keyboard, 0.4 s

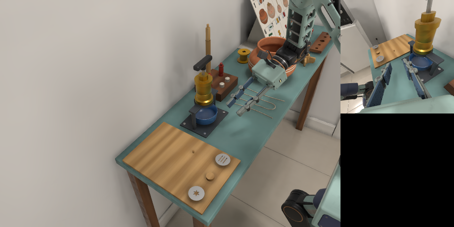R 164 618 687, -75 50 -43, -53 -6 85, 40. Base. Camera 724, -7 67 74, 99 11 0

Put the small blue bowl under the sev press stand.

esc
